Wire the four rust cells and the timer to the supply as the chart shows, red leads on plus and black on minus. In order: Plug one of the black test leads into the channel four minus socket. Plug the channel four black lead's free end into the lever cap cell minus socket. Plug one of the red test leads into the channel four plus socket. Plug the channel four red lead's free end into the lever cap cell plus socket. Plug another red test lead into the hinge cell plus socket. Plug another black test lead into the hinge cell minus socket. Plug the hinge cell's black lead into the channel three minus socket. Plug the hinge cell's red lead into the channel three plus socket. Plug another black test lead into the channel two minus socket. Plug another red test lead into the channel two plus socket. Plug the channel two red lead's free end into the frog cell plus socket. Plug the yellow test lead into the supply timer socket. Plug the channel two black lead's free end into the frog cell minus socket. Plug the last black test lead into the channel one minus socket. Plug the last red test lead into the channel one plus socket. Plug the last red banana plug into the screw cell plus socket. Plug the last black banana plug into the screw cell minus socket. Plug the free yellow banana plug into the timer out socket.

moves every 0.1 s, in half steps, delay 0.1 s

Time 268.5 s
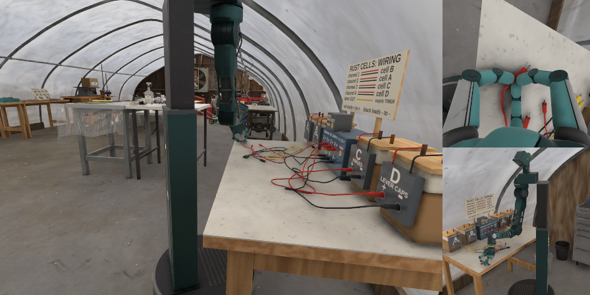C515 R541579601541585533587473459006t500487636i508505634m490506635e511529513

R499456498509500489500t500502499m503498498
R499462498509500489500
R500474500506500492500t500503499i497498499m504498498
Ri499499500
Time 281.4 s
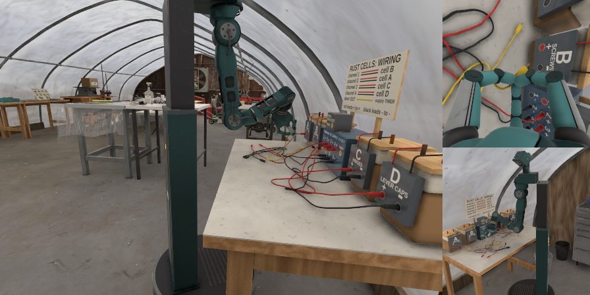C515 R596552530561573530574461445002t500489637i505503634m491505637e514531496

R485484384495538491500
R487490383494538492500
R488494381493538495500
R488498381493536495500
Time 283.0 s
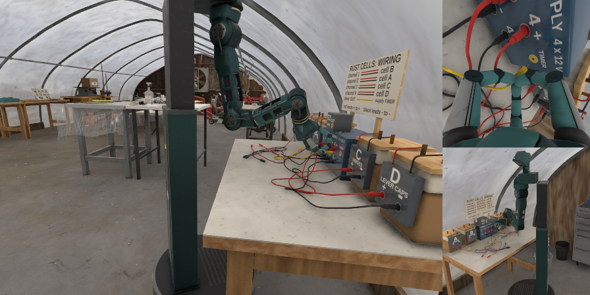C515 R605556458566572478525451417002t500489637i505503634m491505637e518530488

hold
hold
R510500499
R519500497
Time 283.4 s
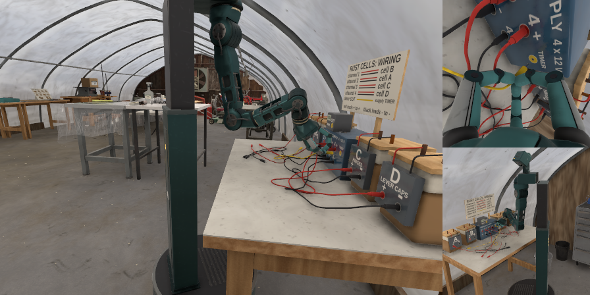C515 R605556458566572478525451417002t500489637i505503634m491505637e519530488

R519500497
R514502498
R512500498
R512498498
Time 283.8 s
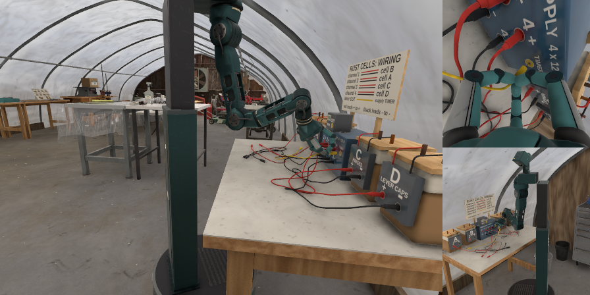C515 R609557458566572478525451417001t500489637i505503634m491505637e521529486

R513498500t500507495m509495493
R517498499t500508495i494496496m510494492
R521500497t500509494i493496495m511493491
R521500497
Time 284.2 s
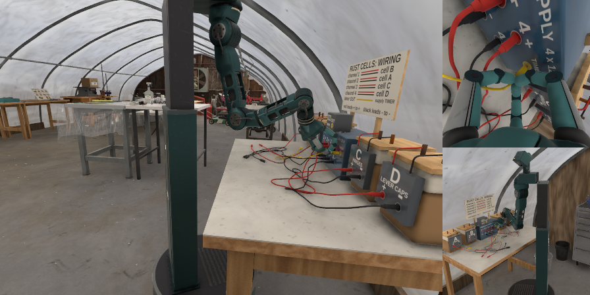C515 R611556458566572478525451416001t500489637i505503634m491505637e523528486

R523498496i492496495
R527498495
R530498495
R526500496
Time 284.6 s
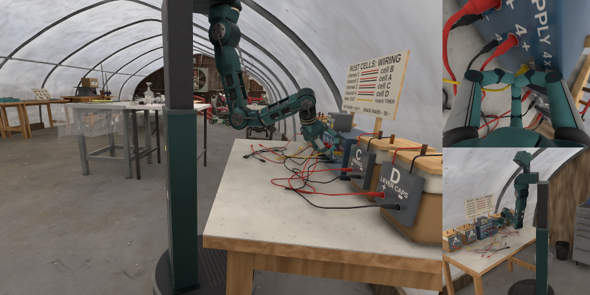C515 R613556457565572478525451416001t500489637i504502633m490506637e525528485

R527500495
R526500496
R519500497
R509500498
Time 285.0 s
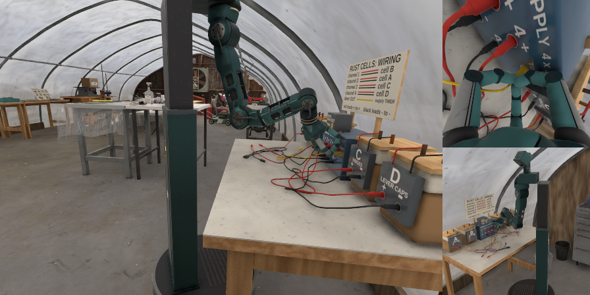C515 R613556457565573478526452416002t500489637i504502633m490506637e526528484

R502500499
R494500500
R493500501
Rt500508494i494497496m511494491
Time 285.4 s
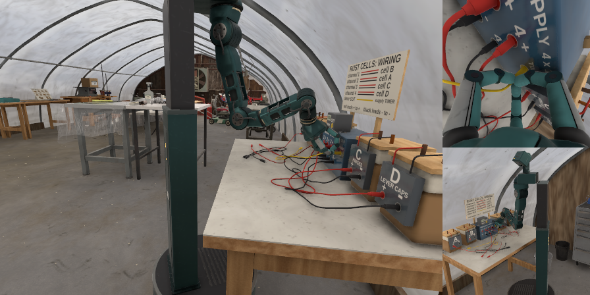C515 R612556457566572478525451417001t500489637i504502634m490506638e524528485

Rt500509493i493496494m512493490
Ri492495494m513493490
R500500500500500500500
hold
hold
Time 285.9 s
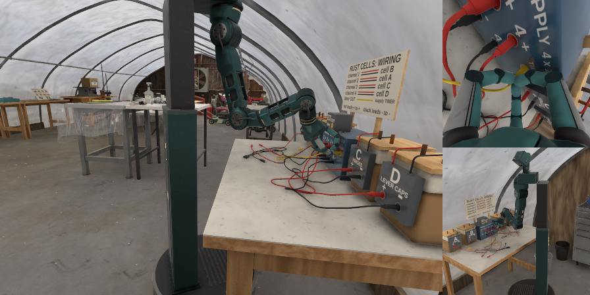C515 R612556457566572478525451417001t500489638i504502634m491505638e524528485

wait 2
Rt500506494i496498496m509495492
Rt500498498i505503500m500500496
Rt500491500i512507502m493504498
Rt500489501i513508503m491505499
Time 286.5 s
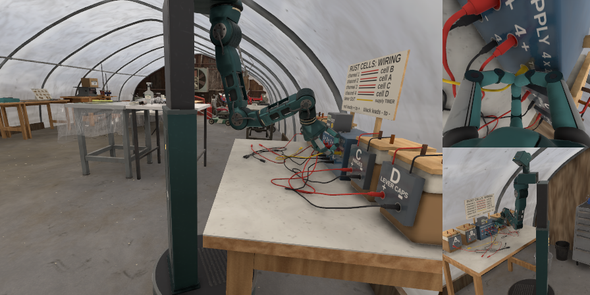C515 R612556457566572478525451417002t500489637i505503634m491505637e524528485

R498498501t500490501m491505501
Rt500494499m495503501
Rt500496499
R500498500t500498499i502501500m500500501
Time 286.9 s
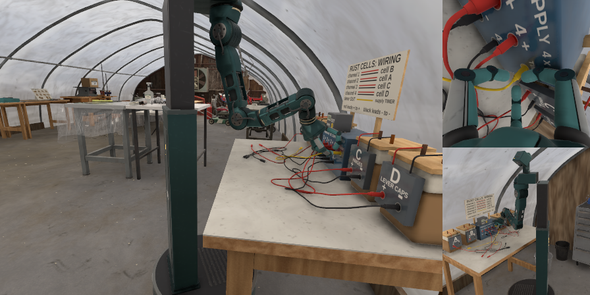C515 R612556457566572478525451417025t500478637i516509636m482510636e524528485

R490484503i503501501m501500500
R477466509500502497500t500501500
R471460512499504496500t500502500i501500500
R472462511499502496500t500503501
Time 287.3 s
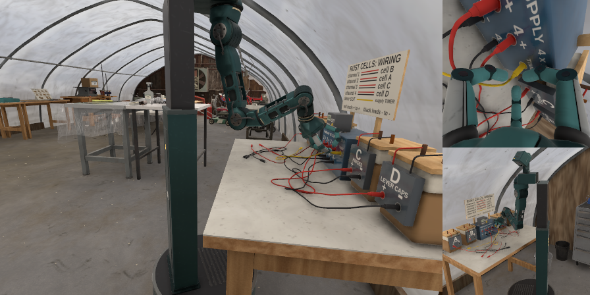C515 R610552458567571477524451416028t500476636i518511637m482510637e522529486

R482476507
R494492502
hold
hold
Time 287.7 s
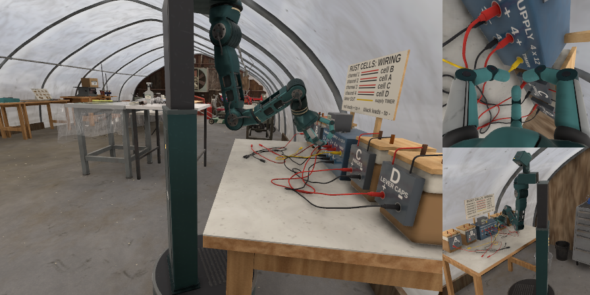C515 R606547460568570476522450416025t500479637i518511636m482510637e520529487

hold
B494500500
B480500500
B465500500
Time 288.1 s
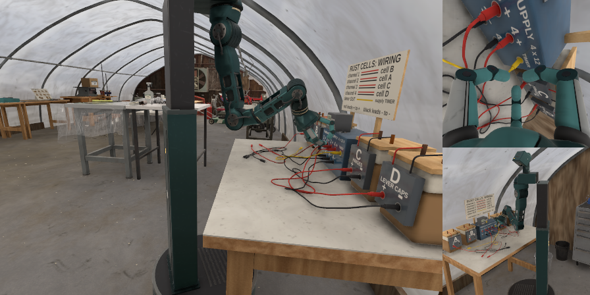C515 R605547460568570476523450417025t500479637i518511636m482510637e519529487

B453500499
R489494496500500497500 B448500499
B448500499
B455500499
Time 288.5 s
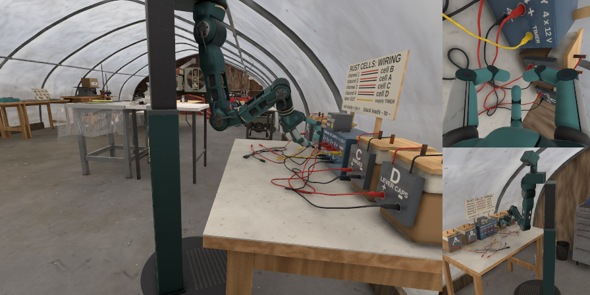C515 R587547453568569476522450416025t500479637i518511636m482510637e501529481

B466500499
B481500500
hold
hold
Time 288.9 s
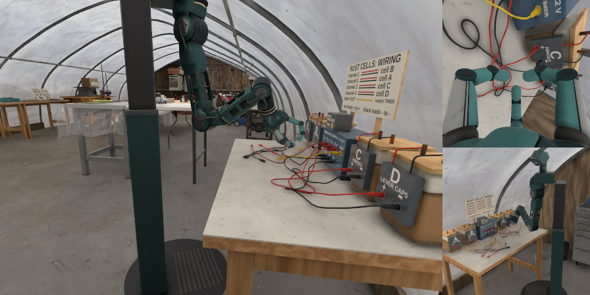C515 R572546448568569476522450416025t500479637i518511636m482510637e487529476

hold
hold
hold
hold
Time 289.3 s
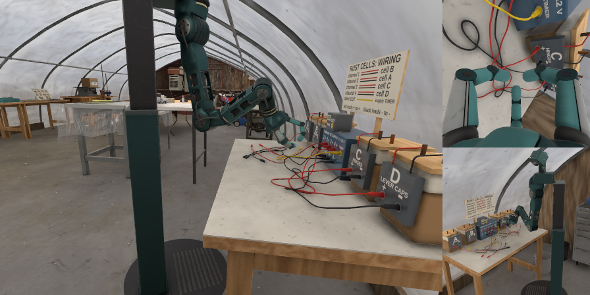C515 R573547449568569476522450417025t500479637i518511636m482510637e487529476

hold
hold
R494506521501504502500
R482512544503510503500
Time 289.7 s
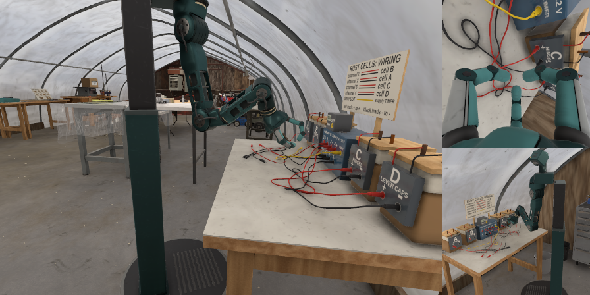C515 R573547448568569476522450417025t500479637i518511636m482510637e487529476

R472520569505518503500
R465526588508528506500
R461530599512536508500
R459532603514540507500
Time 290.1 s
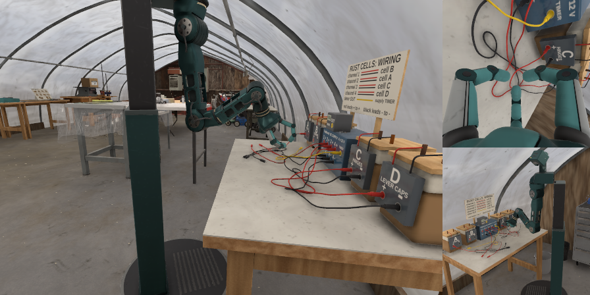C515 R567551462562573470512454412025t500479637i518511636m482510637e477531483

R459532603515542505500
R459532603516542507500
R458532604518542506500
R458532602518538503500
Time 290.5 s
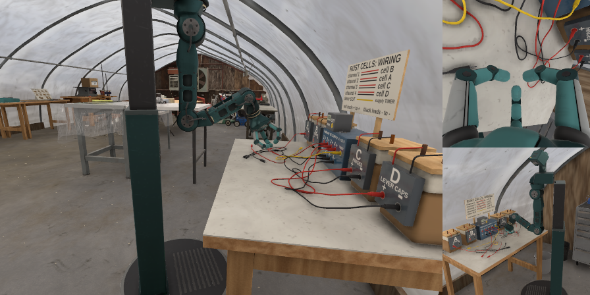C515 R557558485546579460485463408025t500479637i518511636m482510637e468531484

R461534593514532501500
R467536581511526501500
R477536559508516501500
R486534536506508500500
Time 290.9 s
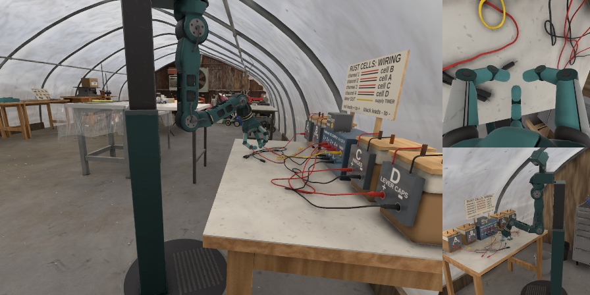C515 R549566505535584458462471412025t500479637i518511636m482510637e468531481

R493524516
R497512503
hold
hold
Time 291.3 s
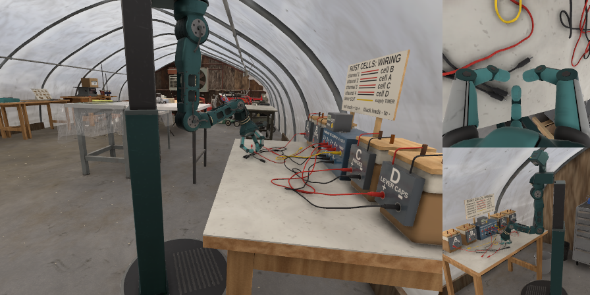C515 R547571510533585458459473413025t500479637i518511636m482510637e468531481

hold
R511510482500508500500
R522522468500516500500
R525526465500516500500
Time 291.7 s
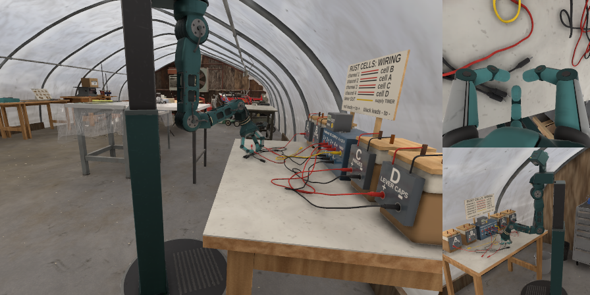C515 R548572509532585458457473414025t500479637i518511636m482510637e468531481

R522524468500514500500
R513522478500510500500
R505520493
R500518500
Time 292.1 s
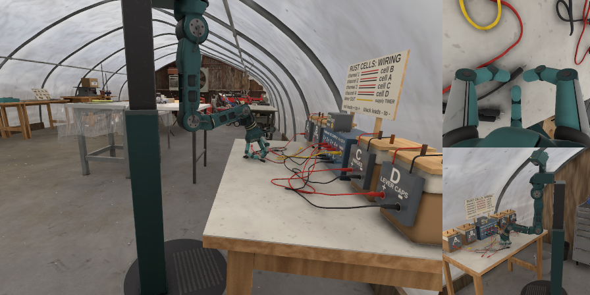C515 R552578502527585455448473419025t500479637i518511636m482510637e469531483

R498516501
hold
Rt500502500i498499500m502499500
Rt500504500i496498500m504498500
